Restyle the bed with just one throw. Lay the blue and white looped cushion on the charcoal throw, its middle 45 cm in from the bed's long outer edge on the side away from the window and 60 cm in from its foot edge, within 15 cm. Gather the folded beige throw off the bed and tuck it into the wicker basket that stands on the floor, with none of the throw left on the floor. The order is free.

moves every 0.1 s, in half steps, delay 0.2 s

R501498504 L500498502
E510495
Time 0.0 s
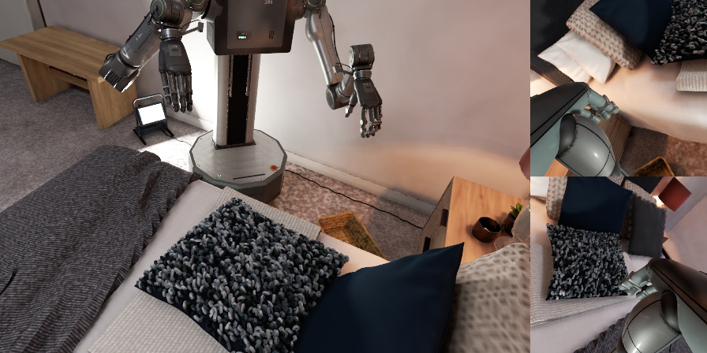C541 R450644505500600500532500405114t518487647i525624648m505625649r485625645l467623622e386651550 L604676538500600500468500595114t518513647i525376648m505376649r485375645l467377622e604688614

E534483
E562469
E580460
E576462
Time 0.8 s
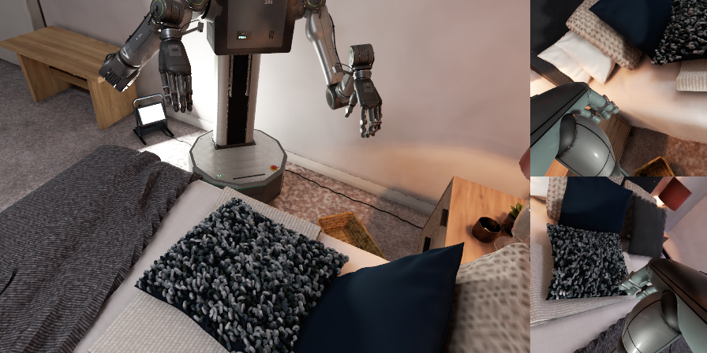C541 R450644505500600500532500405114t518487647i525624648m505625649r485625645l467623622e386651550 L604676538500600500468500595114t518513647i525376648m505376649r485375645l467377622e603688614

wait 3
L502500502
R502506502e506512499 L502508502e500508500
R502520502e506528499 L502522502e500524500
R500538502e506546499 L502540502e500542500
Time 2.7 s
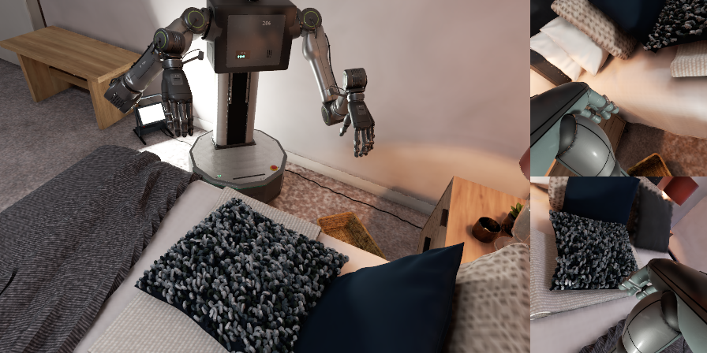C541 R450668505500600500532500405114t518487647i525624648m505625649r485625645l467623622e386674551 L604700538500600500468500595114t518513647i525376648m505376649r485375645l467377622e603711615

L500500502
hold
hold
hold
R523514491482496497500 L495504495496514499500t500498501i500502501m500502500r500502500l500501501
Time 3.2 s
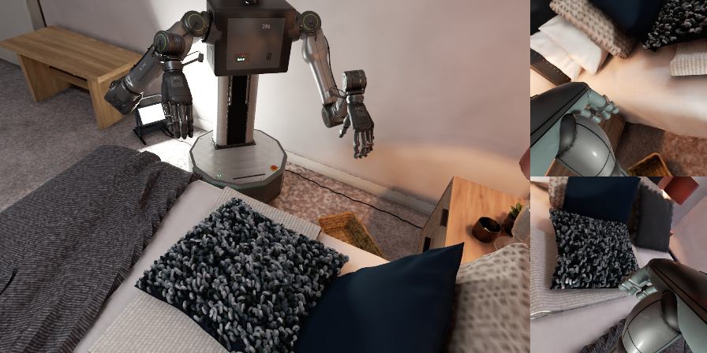C541 R450669505500600500532500405114t518487647i525624648m505625649r485625645l467623622e386676550 L604701538500600500468500595114t518513647i525376648m505376649r485375645l467377622e604713614

R547532483466490495500 L486508486492528499500t500495501i500505501m500505500r500505500l500503502
R570544480453486491500 L477512478490538501500t500495501i500505501m500505500r500505500l500504502
R582546482449484489500 L470514473488542502500t500494500i500505500m500505500r500505500
R591546485450486483500 L462514472485544504500t500495500i500504500m500505500r500505500l500503502
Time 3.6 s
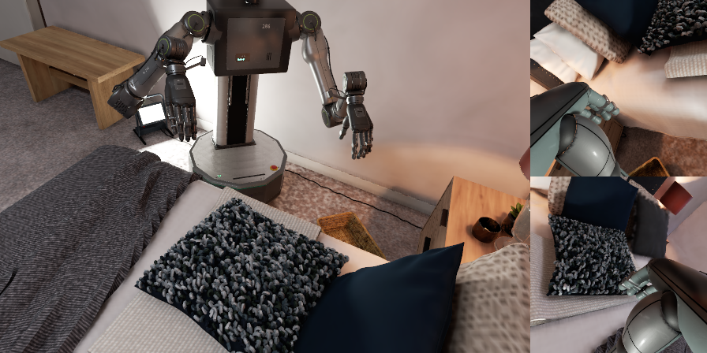C541 R454672503502600490534490407114t518487647i525624648m505625649r485625645l467623622e388680551 L602702536501600498477502597111t518509648i525380649m505379649r485378645l467379624e604713615

R601546488453488479500 L454514471485546504500t500499500i500499500m500501500r500504500
R606548491455490475500 L448514468483548506500t500493501i500503500m500503500
R610548494457492474500 L442514465483548508500t500499500i500501500m500502500
R608550495460496472500 L440514465481548507500t500498500i500499500m500501500
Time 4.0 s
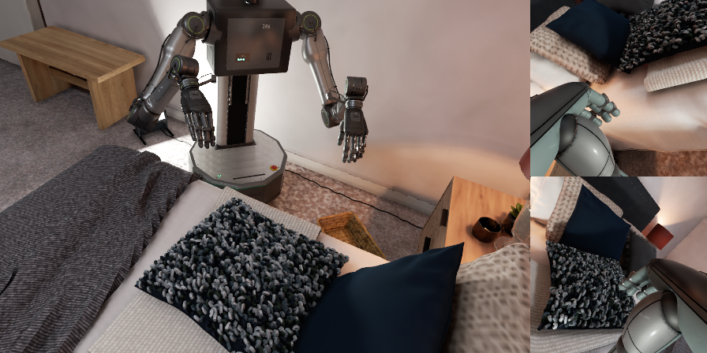C541 R469679499512593465539463416114t518487647i525624648m505625649r485625645l467623622e399701559 L596704531498600492501508600103t518504648i525383650m505383649r485384645l467384626e604715617

R604552495462498472500 L438516465480548509500t500503499i500500499
R596556494465504475500 L438516465480548509500
R588562493469506479500 L439516463480546509500i500501500
R576572493472510484500 L439516463478544509500
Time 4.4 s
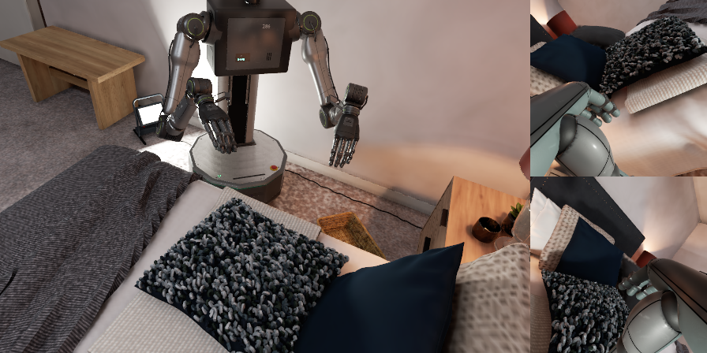C541 R486686497527581447534441427114t518487647i525624648m505625649r485625645l467623622e421723575 L586707525491598484526518595099t518502648i525385649m505385649r485384645l467384626e602717617

R562582491475512488500 L439516463478542511500m500501500
R544590490481512493500 L438516465478538511500
R528592490482512497500 L440514465480536509500
R516588490486510500500 L446514468480532509500
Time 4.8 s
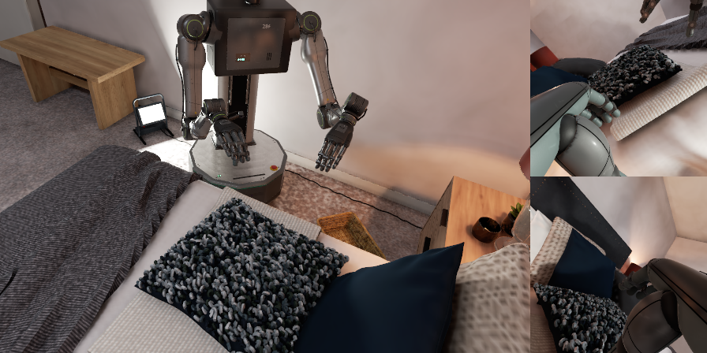C541 R498697494530569434525428435114t518487647i525624648m505625649r485625645l467623622e443737597 L576710518482596477547529583100t518503648i525385649m505385649r485384645l467384626e599717617

R509580491488508500500 L452512471483528508500
R505562493490504501500 L463510476485524506500
R503546496492502499500 L472506482488520502500
R500526498 L483504489
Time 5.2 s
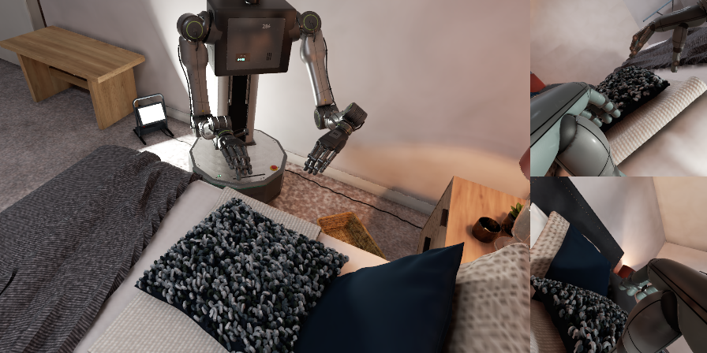C541 R501711492526564428521423440114t518487647i525624648m505625649r485625645l467623622e451741611 L568712513473592471559539570100t518503648i525385650m505386649r485384645l467384626e595717615

hold
hold
hold
hold
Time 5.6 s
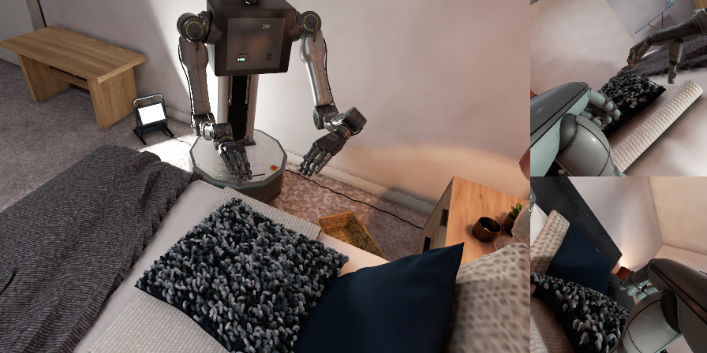C541 R501716491526562426521421442114t518487647i525624648m505625649r485625645l467623622e451742615 L565713511470591470564542564100t518503648i525385650m505386649r485384645l467384626e594717613

hold
hold
R500496500 L497496504
hold
R498496502
R498496502
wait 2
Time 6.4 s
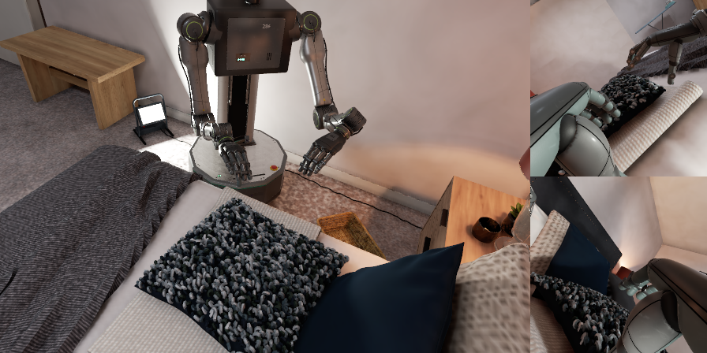C541 R501715491526562426521421442114t518487647i525624648m505625649r485625645l467623622e451741615 L565713511470590469564543564100t518503648i525385650m505386649r485384645l467384626e593717613

R500508498498500500500
R501520494
R504538488
R505550482
R505560479
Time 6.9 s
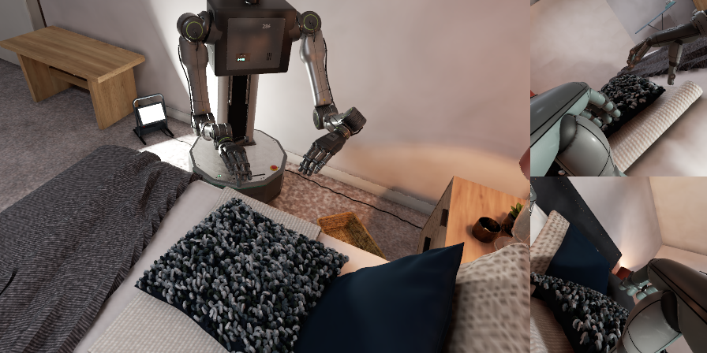C541 R501717491526561426521421442114t518487647i525624648m505625649r485625645l467623622e451742615 L565713511470590470564543564100t518503648i525385650m505386649r485384645l467384626e593717613

R505562477
R506556471
R507544463
R509534455
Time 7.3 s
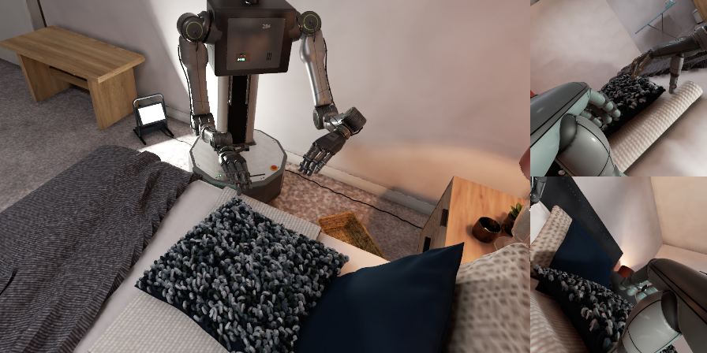C541 R502725487526561425521421442114t518487647i525624648m505625649r485625645l467623622e450742615 L565713511470590470564543564100t518503648i525385650m505386649r485384645l467384626e593717613

R509526449
R510514447
R510502445
R510492443
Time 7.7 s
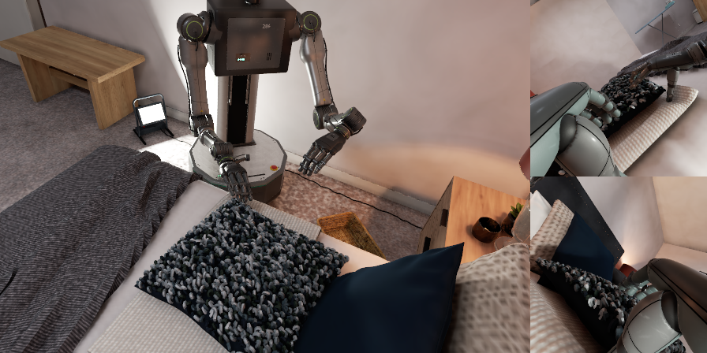C541 R504732481526561425521421442114t518487647i525624648m505625649r485625645l467623622e449741610 L565713511470590469564543564100t518503648i525385650m505386649r485384645l467384626e593717613

R512486443
R513482441
R510482445
R509482453
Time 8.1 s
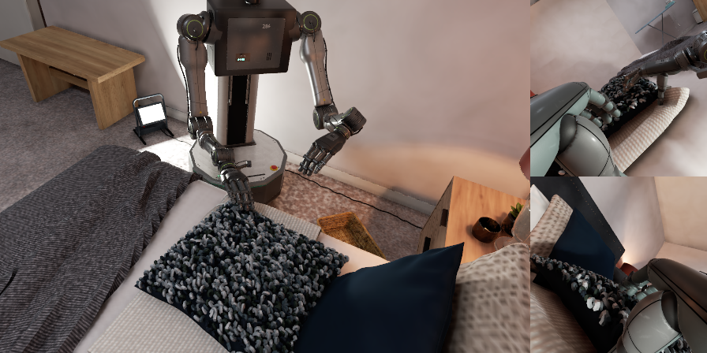C541 R505732472526561426521421442114t518486647i525624648m505625649r485625645l467623622e449738601 L565713511470590469564543564100t518503648i525385650m505386649r485384645l467384626e593717613

R507486463t499503501
R504490474500500500500
Rt498505501
Rt498505502
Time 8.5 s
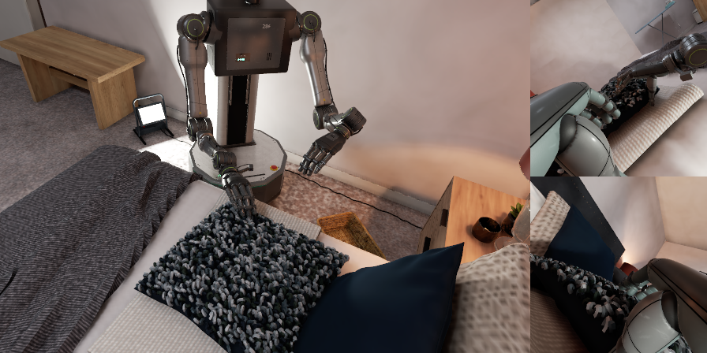C541 R507730464526562426520421442114t519484646i525624648m505625649r485625645l467623622e449734593 L565713511470590469564543564100t518503648i525385650m505386649r485384645l467384626e593717613

Rt498505502
Rt498506502
hold
Rt498506502
